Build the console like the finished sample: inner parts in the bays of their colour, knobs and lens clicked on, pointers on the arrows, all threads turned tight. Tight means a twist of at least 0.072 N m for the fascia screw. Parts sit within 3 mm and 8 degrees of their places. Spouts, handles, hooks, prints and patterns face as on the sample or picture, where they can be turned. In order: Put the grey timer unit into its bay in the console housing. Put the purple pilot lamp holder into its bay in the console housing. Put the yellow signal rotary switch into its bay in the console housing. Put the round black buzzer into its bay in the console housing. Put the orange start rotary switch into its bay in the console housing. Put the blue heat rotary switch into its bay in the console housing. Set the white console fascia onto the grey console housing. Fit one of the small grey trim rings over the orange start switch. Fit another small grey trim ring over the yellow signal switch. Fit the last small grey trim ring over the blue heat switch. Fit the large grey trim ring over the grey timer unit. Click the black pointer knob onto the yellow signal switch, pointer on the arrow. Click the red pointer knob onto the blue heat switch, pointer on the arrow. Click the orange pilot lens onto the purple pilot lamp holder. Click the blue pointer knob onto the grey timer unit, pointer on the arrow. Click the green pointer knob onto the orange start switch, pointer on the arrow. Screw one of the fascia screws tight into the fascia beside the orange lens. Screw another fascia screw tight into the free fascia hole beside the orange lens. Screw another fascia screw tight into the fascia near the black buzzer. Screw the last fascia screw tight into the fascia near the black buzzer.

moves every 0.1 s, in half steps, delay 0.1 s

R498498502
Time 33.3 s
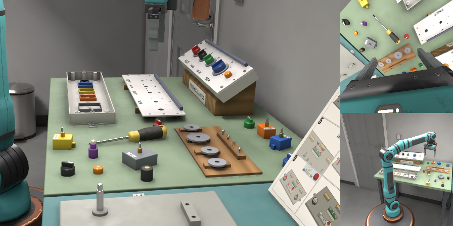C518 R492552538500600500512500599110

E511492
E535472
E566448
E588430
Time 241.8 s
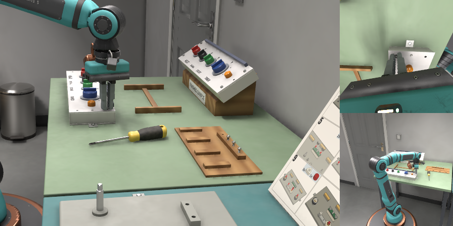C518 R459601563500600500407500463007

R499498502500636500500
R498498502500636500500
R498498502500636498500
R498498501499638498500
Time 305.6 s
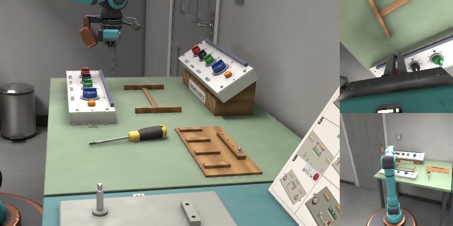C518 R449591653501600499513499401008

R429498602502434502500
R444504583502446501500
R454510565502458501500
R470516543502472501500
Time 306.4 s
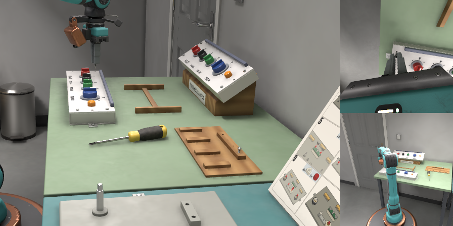C518 R435595674500600500558500419008

hold
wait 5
R500504497
R500510497
R498514496
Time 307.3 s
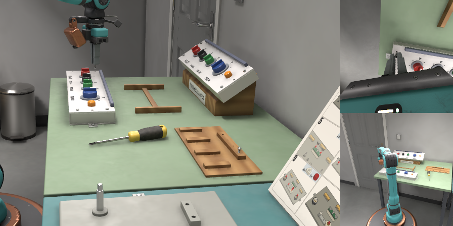C518 R435596674500600500558500419008

R497512498
hold
R498502499
hold
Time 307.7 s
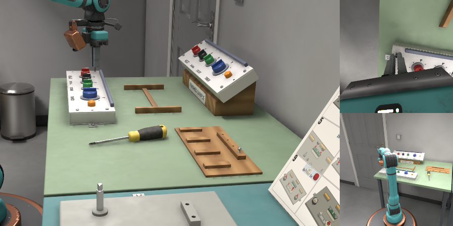C518 R435598674500600500558500419008

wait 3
R497504498
R497508498
hold
R500502497
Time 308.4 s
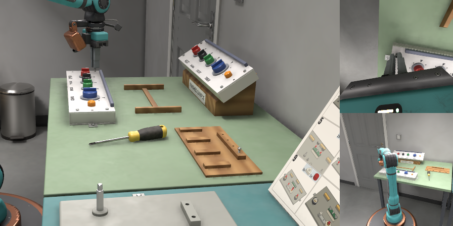C518 R434599674500600500558500419008

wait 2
R498498499
hold
R498502499
R498506499
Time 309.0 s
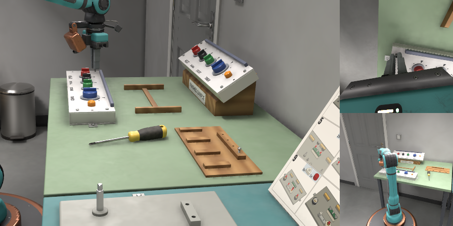C518 R435599674500600500558500419008

R498510499
R498508499500506500500
R498504499500534500500
R500500497500568500500
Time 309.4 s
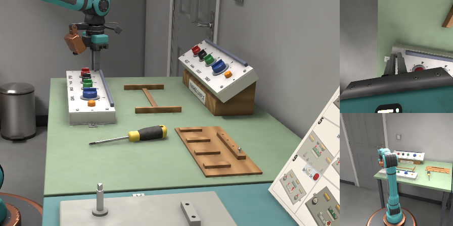C518 R435601674500600500558500418008

R499500497500602500500
R499500497501622498500
R499500498501634498500
R498500498500636500500
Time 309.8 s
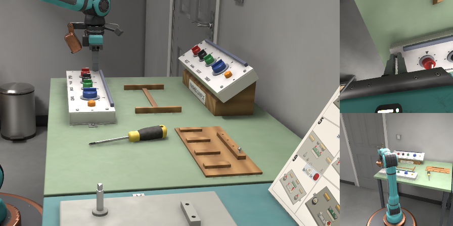C518 R435601674500600500500500400008

R498500498500638500500
R497500499500636500500
R498500497500638500500
R497500497500636500500
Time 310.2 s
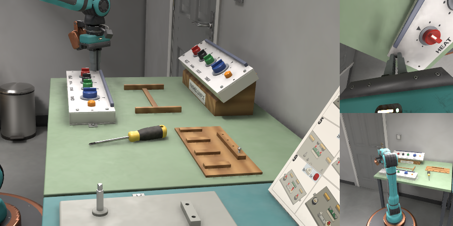C518 R435601674500600500426500432008

R498500499500638500500
R498500499498636499500
R498500498500638500500
R498500498500636498500
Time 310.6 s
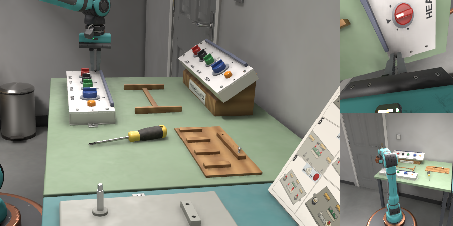C518 R435601674499600500400500509008

R498500498500638498500
R497498499499636498500
R499498498500638500500
R499498499500636500500
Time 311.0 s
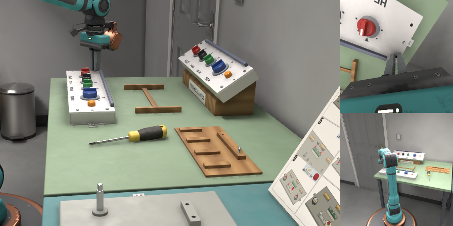C518 R434601674500600500439500579008

R498498499500636500500
R498498499498636499500
R498498498498636500500
R498498498500636500500
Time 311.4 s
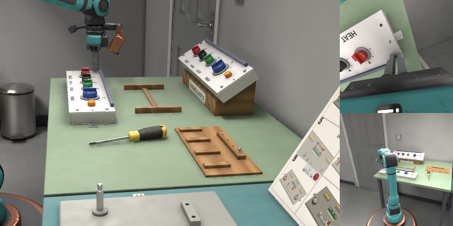C518 R434601674500600500507500600008

R499498498500636500500
R499498498500636500500
R499498498500636500500
R498498499498636499500
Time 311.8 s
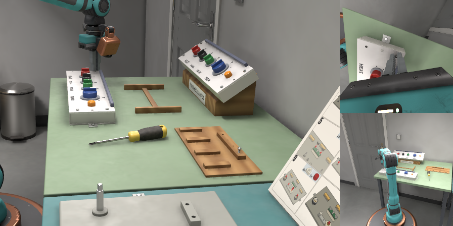C518 R435601674500600500584500554008

R499498497500634500500
R499498498500622500500
R498498498500604500500
R500498498500570500500
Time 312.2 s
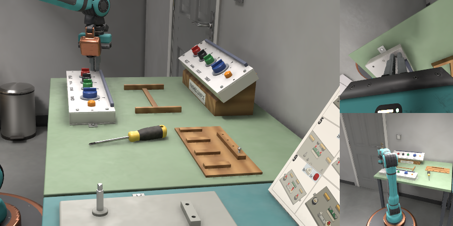C518 R435601674500600500598500478008

hold
hold
hold
hold
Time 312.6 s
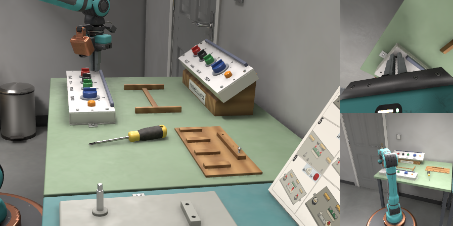C518 R435601674500600500590500456008

R499498498500500500510
hold
hold
hold
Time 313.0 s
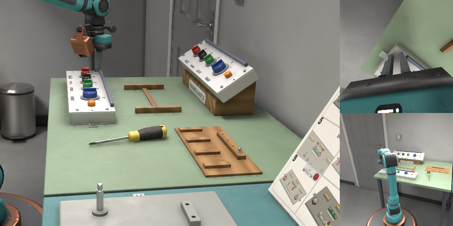C518 R435601674500600500590500456018

R496498497500486500500
R496498497500456500500
R496498497500420500500
R497496499500392500500
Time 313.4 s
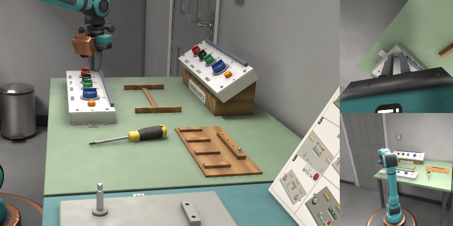C518 R435601674500600500597500477018

R498496499500374500500
R498498498500368500500
R496498497500366498500
R496498499501366498500
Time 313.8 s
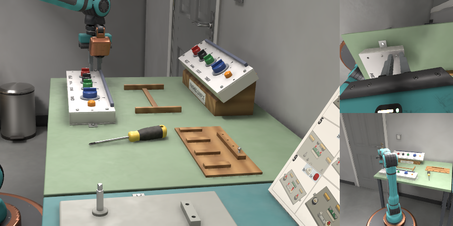C518 R435601674500600500586501552018

R497496498501364498500
R499498499500364500500
R499498498500364500500
R499498498500366500500
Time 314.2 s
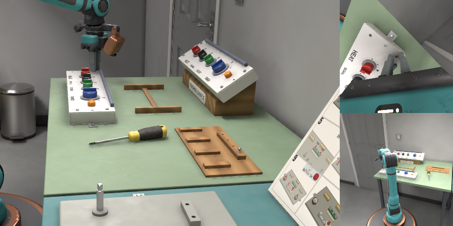C518 R434601674500600500520500598018

R498498498500366500500
R498496498500366500500
R498498500500366500500
R498498499502366501500
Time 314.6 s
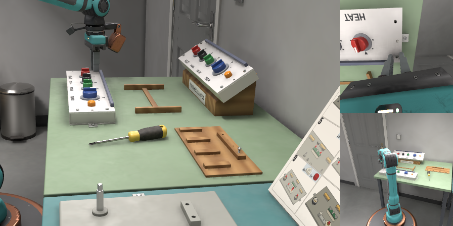C518 R434601674500600499442501581018

R498498499502366501500
R497496497501364501500
R498496497500364500500
R497498499500364500500
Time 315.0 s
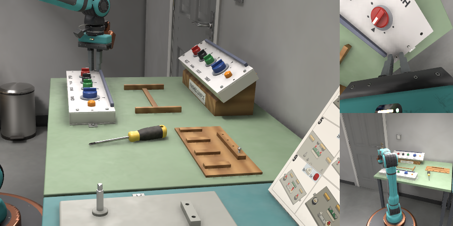C518 R434601674500600500403500523018

R498498498500366500500
R498498500500366500500
R499498498500366500500
R498498499500366500500
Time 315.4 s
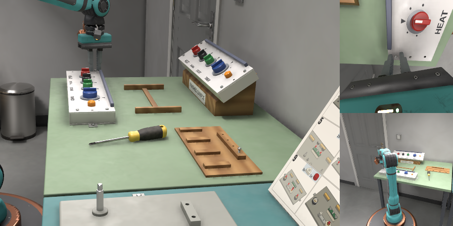C518 R434601674500600500423500436018

R498498499500366500500
R499496498500366500500
R499496498500364500500
R498498499500368500500
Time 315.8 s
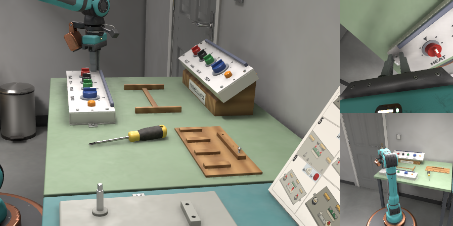C518 R434601674500600500494500400018

R498498498500384500500
R498498498500406500500
R498498499500436500500
R498498499500460500482
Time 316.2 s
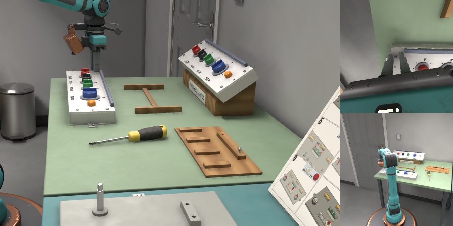C518 R434601674500600500549500413018

hold
hold
hold
R498498499500508500500
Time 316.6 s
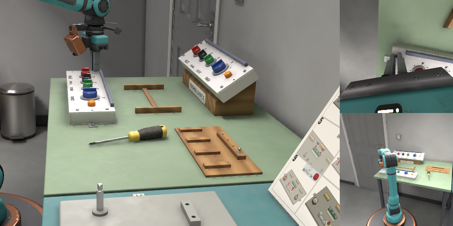C518 R434601674500600500560500420007

R498498499500536500500
R498498499500572500500
R499498497500604500500
R499498497500624500500
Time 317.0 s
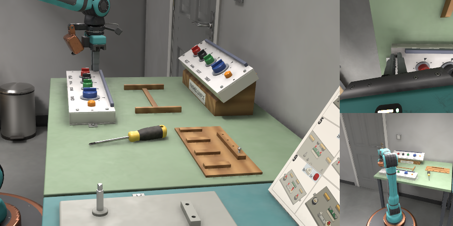C518 R434601674500600500536500407007

R499498498500632500500
R498498498500636500500
R498498496500636500500
R499498496500636500500
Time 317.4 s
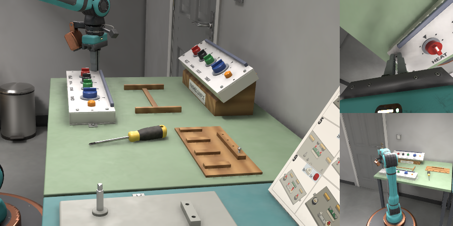C518 R434601674500600500459500409007

R498498497500636500500
R499498496500636500500
R498498496498636499500
R497498497498636499500
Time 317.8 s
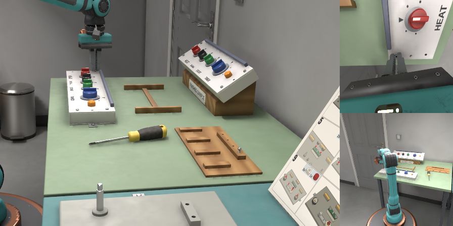C518 R434601674500600500402500479007

R497498495498638500500
R498498496500638500500
R497498496500636500500
R496498495500636500500
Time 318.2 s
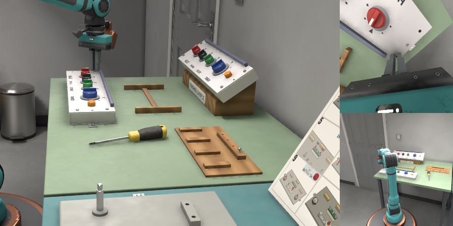C518 R435601674500600500413500550007

R496498495498636501500
R496498496499636501500
R496498495497636501500
R497498497498636499500
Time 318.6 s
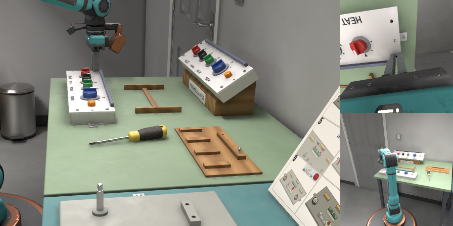C518 R435601674500600501478499597007

R496498498498636500500
R496498496500636500500
R497498497500636500500
R496498497500636500500
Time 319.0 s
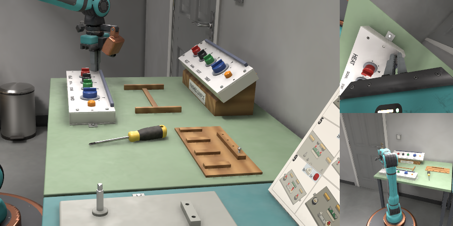C518 R435601674501600501565499576007

R496498498498636501500
R497498498499638502500
R496498498499636502500
R497498497500622502500
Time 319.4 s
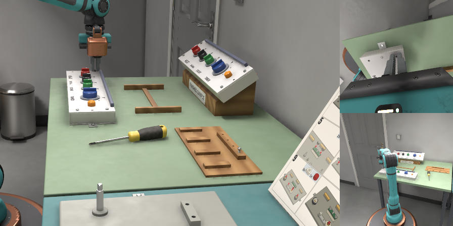C518 R435601674500600500599500513007

R496498498500600500500
R498498498500564500500
R497498499500532500500
hold
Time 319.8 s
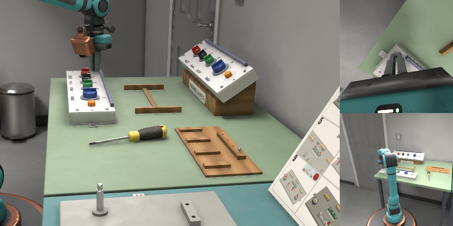C518 R434601674500600500590500457007

hold
hold
R496498497500500500510
hold
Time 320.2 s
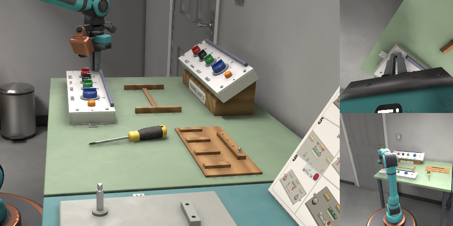C518 R434601674500600500590500457017

hold
R499498498
R499498498500484500500
R499498498500452500500
R497498499500418500500
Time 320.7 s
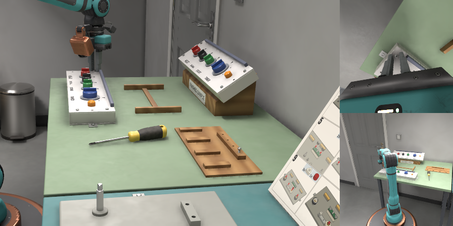C518 R434601674500600500592500461017

R497498499500390500500
R498498500500374500500
R498496500500366500500
R498496500502366500500
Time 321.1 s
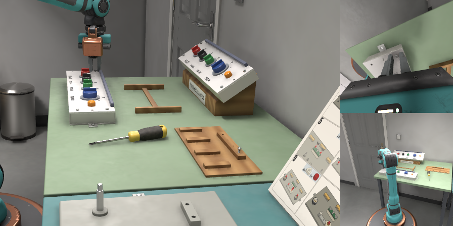C518 R434602674500600500597500526017

R499496497502366501500
R499498497500366500500
R499498499500364500500
R497498499500364500500
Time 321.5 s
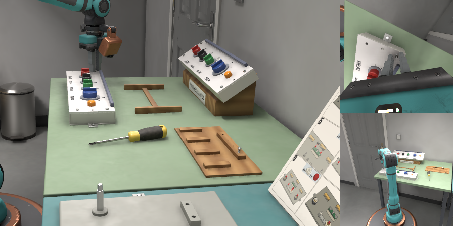C518 R435601674500600500556500583017

R497496499502366499500
R498496498502366500500
R498496498502366500500
R499498498500366500500
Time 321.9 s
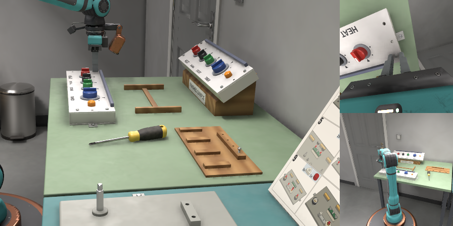C518 R434601674500600500468500595017

R499498497500366500500
R498498499500364500500
R499498499500364500500
R497498499502364499500
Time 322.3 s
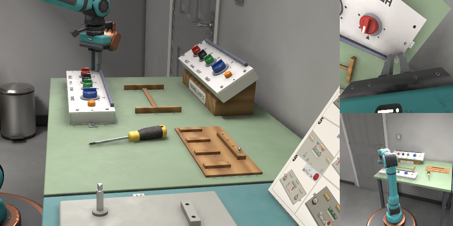C518 R434601674500600499409500540017

R497496499502366499500
R498496498500366500500
R498496498500366500500
R499498497500366500500
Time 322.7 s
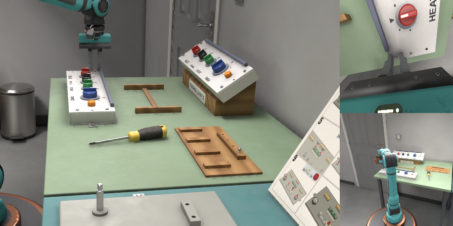C518 R434601674500600500408500461017

R498498499500366500500
R498498499500366500500
R499498498498364501500
R496496497500364500500
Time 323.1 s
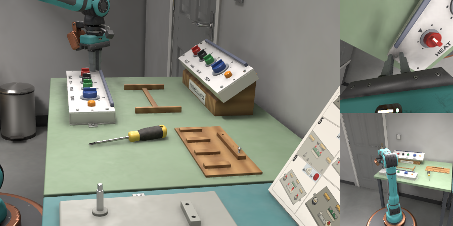C518 R434601674500600500456500410017

R498496499500370500500
R498496498500386500500
R498498498500408500500
R498498499500438500500
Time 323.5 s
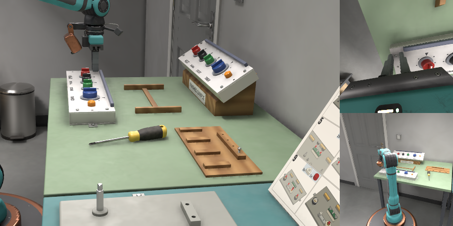C518 R434601674500600500540500408017

R498498499500464500483
R498498499498484499500
hold
hold
